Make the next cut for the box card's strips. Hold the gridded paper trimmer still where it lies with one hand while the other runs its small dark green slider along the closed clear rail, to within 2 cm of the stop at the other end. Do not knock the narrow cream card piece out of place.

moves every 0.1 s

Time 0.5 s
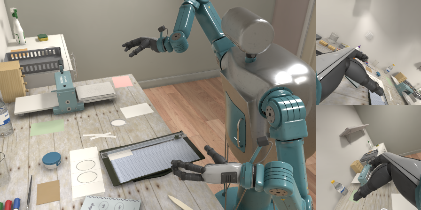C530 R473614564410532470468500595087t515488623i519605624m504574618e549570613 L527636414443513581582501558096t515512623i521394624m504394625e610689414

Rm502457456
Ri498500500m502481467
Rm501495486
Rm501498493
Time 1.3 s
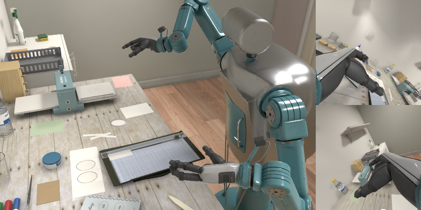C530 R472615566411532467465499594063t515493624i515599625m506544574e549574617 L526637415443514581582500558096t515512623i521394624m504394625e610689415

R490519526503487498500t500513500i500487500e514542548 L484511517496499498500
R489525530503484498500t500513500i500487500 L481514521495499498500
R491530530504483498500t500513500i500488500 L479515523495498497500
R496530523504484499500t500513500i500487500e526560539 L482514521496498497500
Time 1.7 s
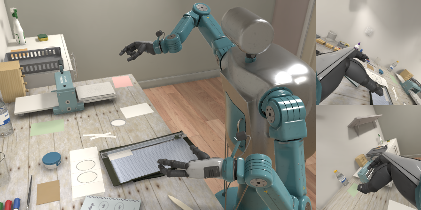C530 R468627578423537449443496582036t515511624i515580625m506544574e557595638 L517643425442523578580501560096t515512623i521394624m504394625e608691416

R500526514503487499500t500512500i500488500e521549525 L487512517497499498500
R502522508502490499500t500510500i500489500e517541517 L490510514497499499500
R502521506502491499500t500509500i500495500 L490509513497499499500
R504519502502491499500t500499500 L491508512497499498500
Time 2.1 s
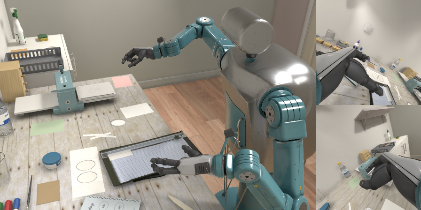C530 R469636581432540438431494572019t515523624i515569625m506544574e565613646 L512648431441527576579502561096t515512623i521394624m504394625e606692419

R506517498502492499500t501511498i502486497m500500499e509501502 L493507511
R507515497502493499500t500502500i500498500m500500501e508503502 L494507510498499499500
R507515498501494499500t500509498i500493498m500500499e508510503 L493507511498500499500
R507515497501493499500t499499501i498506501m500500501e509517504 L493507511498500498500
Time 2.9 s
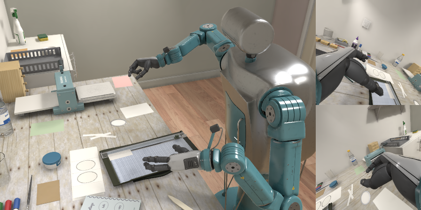C530 R477649574450545426415492553015t515526624i515567625m506544575e572622649 L506655441441535573578503562096t515512623i521394624m504394625e603694423

R517519481503486499500e504508502 L491514522496499497500
R521522476504483498500e501505501 L490518527495499497500
R522520473504482498500 L490519529495498497500
R522519471504482498500 L491518529495498497500
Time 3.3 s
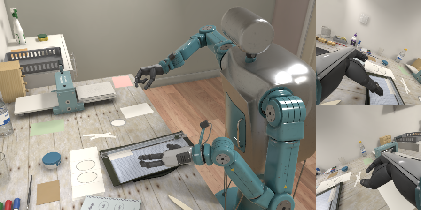C530 R487658564470550419405492530015t515526624i515567625m506544575e572625649 L502663452441542569577504564096t515512623i521394624m504394625e600697429

R522518470504481498500 L493518529495499497500
R522517469504481497500 L494519530495499497500
R523516469504482497500 L496519531495498497500e499506521
R523515468504482498500 L497519531495498497500e499502509
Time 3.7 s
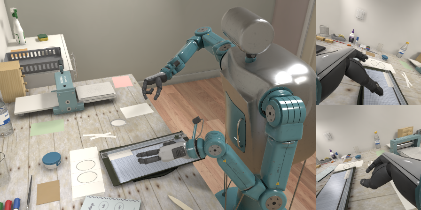C530 R498665551494556417400494503015t515526624i515567625m506544575e567627648 L500671465441550564576506565096t515512623i521394624m504394625e598700439

R523514467504482498500 L499519530495499497500e499500500
R522513467504482498500 L500519530495499497500e498500502
R522513468504482498500 L502518530495499497500e497500504
R521512469504482499500 L503517529495499497500e497501507
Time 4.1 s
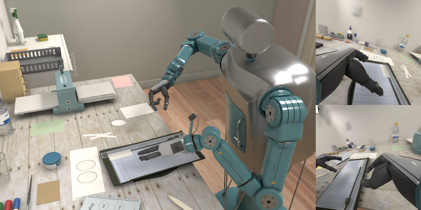C530 R507670539514560421402497480015t515526624i515567625m506544575e557631645 L500678476442556559575507566096t515512623i521394624m504394625e598700440

R519510472504484499500 L503515525496499497500e496501506
R515508477503487499500 L503512521497499498500e495500502
R511506484502491499500 L503509515497499499500e496499498
R507503490501495499500 L502506509498500499500e496499497
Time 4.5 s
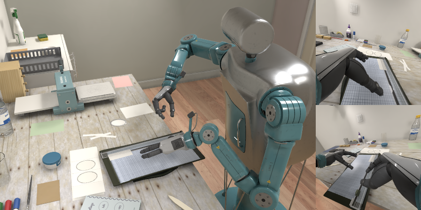C530 R514674528531563428408500461015t515526624i515567625m506544575e548635640 L501684486443561555574509567096t515512623i521394624m504394625e596700442

R503501495
hold
hold
R503504498 L500505497
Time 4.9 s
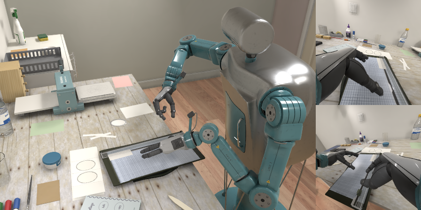C530 R515674528531563429408500460015t515526624i515567625m506544575e547635640 L501684486444562555574509567096t515512623i521394624m504394625e595700441

R507508495 L500510495
R512513492 L500516495
R514517490500500501500 L499518496
R514519490 L499518498
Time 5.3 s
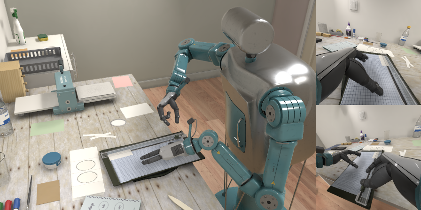C530 R520681524531563429408500460015t515526624i515567625m506544575e546640638 L501691484444562555574508566096t515512623i521394624m504394625e600700439

R512520491 L500516499
R509519494 L500512500
R506517496 L500507500500501500500
R503512498
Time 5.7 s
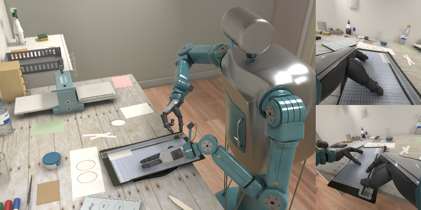C530 R523688522531563429408500460015t515526624i515567625m506544575e545647636 L501695484444561556575509566096t516512623i521394624m505393625e603700438

R501508499
L500502500
hold
Lm498501500
Lt498500500
R500501500
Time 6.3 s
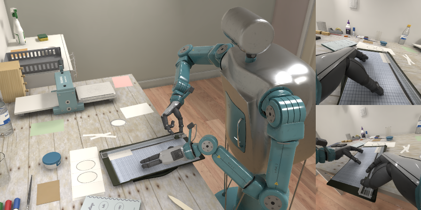C530 R523689521531563429408500460015t515526624i515567625m506544575e546648636 L501695484444561556575509566096t516512623i521394624m505393625e603700438

R500503499 Lm497501501
R500505498500501500500t500503500i500497500 Lt498500500
R500508499t500505500i500495500e503509498
R500509499t500505500i500494500e504510499
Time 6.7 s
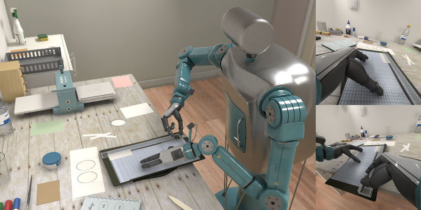C530 R524692521530563429408500461010t515529624i515564626m506544575e546650635 L501695484444561555575509566096t516512623i521394624m505393626e603700438

R499507499t500505500i501494500e503508499
R499504500t500504500i501494500e503505499 Lt498501500m497501500
R500502500t500504500i501494500
R500501500t500502499i500497499 L500503500
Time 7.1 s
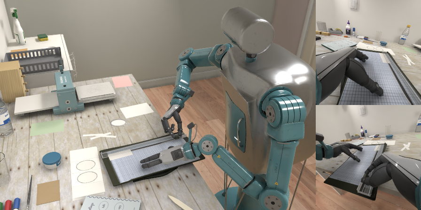C530 R524694521530563428408499461005t516532625i516559626m506544575e547652635 L501695484444561556575509566096t515513623i521394624m504393625e603700438

Rt500508498i501492497m500500498
Rt501514495i502487494m500500497 Lt498500500
Rt501516495i503485494
Rt501516495m500500497
Ri502485495m500500497
Rm500500497 Lt498499500
R499500500m500500497
R494500498
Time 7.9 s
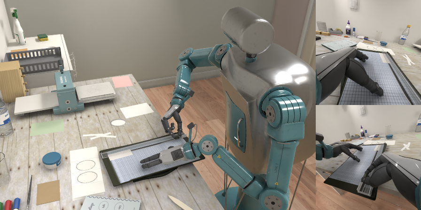C530 R523694521530563428408500461003t516533624i516558625m506544569e547652635 L501695484444561556575509566096t515513623i521394624m504393625e603700438

R488501495m500500497 Lm498501500
R479501491500501500500
R470501487500502500500
R463501484m500500497 Lt498499500
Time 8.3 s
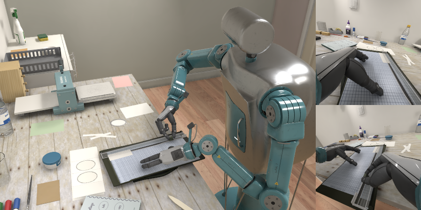C530 R515694517529563428408499462003t516533624i516558625m506544566e542654631 L501695484444561556575509566096t515513623i521394624m504393625e603700438

R460501483501502500500
R458501482501502500500
R457501482500502500500
R457501482500502500500 Lm498502500
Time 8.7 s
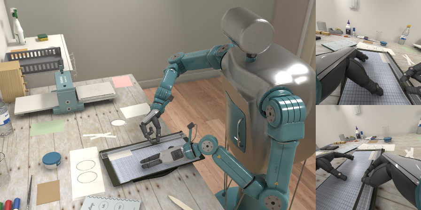C530 R498694510528563428407500464003t516533624i516558625m506544564e531653621 L501695484444561556575509566096t515512623i521394624m504393625e603700438

R458502482500503500500e476493474
R458502482e476491473 Lt498498500
R458502483501502500500e477490471
R458502483501503500500e479488470 Lm498503501
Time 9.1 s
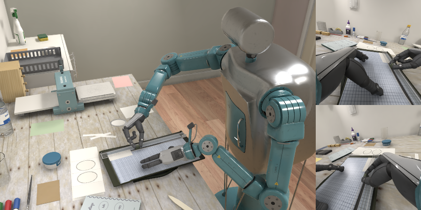C530 R480693502526563427406500466003t516533624i516558625m506544564e521649610 L501695484444561556575509566096t516512622i521394624m504393625e603700438

R458503483e479485467 Lt498497500
R459503483500502500500 Lt498496500
R460503484500502500500 Lt498496500
R465503487500502500500
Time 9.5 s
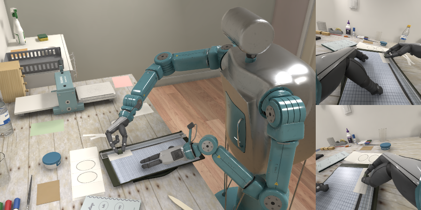C530 R463693495524563426405500469003t515533624i516558625m506544564e513644596 L501695484444561556575509566096t516509623i521394624m504393625e603700438

R472503489500502500500 Lm499504501
R480503492
R487503495
R494503498
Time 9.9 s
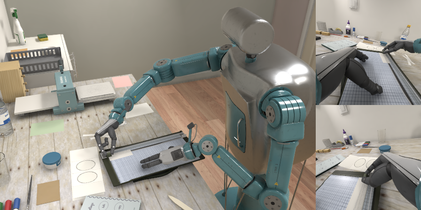C530 R454693491523563426405500470003t515533624i516558625m506544564e512648587 L501695484444561556575509566096t516508623i521394624m504394625e603700438

Lt497499500
hold
hold
Lm498503501
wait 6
Lm498503500
hold
Rt502514496i502486495m500501499
Rt501506498i501494498
Rt500499500i500501500m500499500
Rt500499500m500499501 L500501500
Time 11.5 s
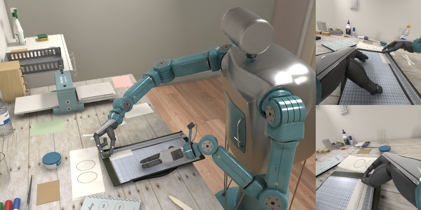C530 R453693491523563426404500470005t515532624i516560626m506544563e512648587 L501695484444561556575509566096t516508623i521394624m504394625e603700438

Rt500498500i500502500 L500500500m498502500
Rt500498500i500502500 L500497501e496499499
Rt500496500i500504500 L500494501e495499499
R500496500t500491500i499510500m500499503 L500490500t501502501m500500501e493499500
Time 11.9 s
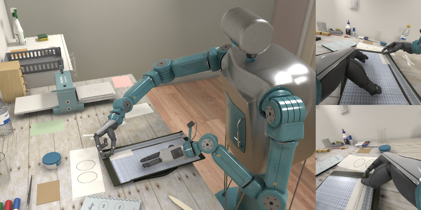C530 R453694491523563426404500470010t515529624i516563626m507544564e512649587 L501693484444562556575508566096t513508623i521394624m502396625e601700438

R500489500t500491500i499511500m500499507 L500486500t502504501m501498500e492500501
R500479500t500494500 L500479500m502498500e487500503
R500471500 L500471500t501502500e481499505
R500468500m500500502 L500467500e477498506
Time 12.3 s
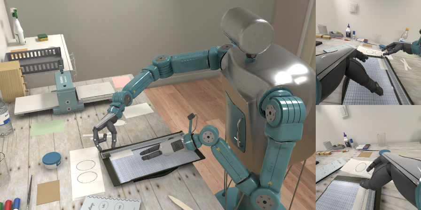C530 R453686491523563426404500470021t515522624i515573626m507543570e511643589 L501685484444562556575508566096t515512623i521394624m504394625e596700439

R500467500m500500502 L500467500e474497507
R500472500m500500502 L500472500e474496501
R501479500m500500502 L500479500e475493493
R500488500m500500502 L500488500e483494492
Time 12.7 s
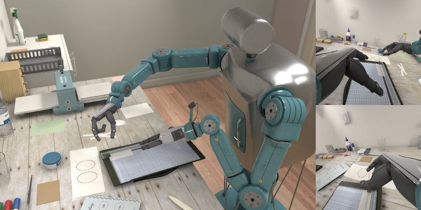C530 R453673491523563426404500471022t515521624i515573626m507543573e510636591 L501672484444562556575508566096t515512623i521394624m504394625e585698439

R500495500m500501502 L500495500e493497496
Le499499499
hold
hold
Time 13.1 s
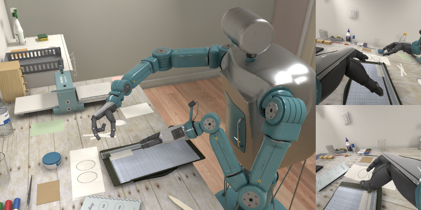C530 R453673491523563426404500470022t515521624i515573626m507544574e510635591 L501671484444562556575508566096t515512623i521394624m504394625e584697438

hold
hold
hold
hold
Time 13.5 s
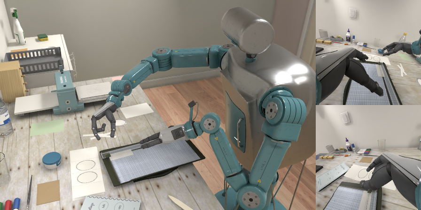C530 R453673491523563426404500470022t515521624i515573626m507544574e510635591 L501671484444562556575508566096t515512623i521394624m504394625e584697438

hold
hold
hold
hold
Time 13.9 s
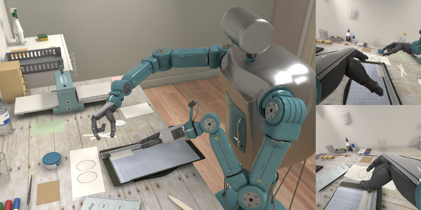C530 R453673491523563426404500470022t515521624i515573626m507544574e510635591 L501672484444562556575508566096t515512623i521394624m504394625e584697438

done
